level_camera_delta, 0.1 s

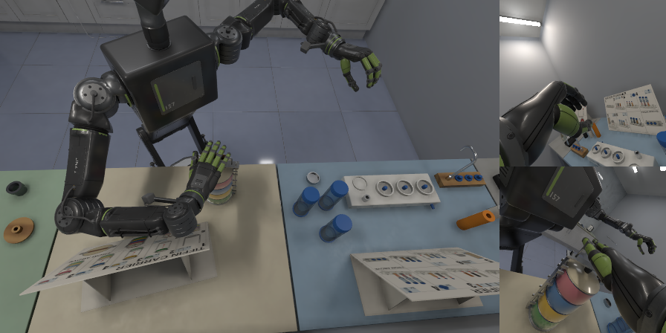R -87 708 354, 13 89 45, 24 -47 85, 31, tips 56 104 74, 26 147 93, 4 153 102, -17 145 97, -40 127 80. L 378 518 579, 43 60 -67, -47 78 41, 29, tips 15 -24 124, 21 -69 125, 4 -68 125, -12 -70 122, -28 -71 109. Base. Camera 1764, 6 87 48, 100 -7 0

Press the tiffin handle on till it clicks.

R498520500497499503498t500500500i501495505m500500500r500500501l500494507 L500500500500500500499t500499500i500500500m500500500r500500499l500500500 B500500500
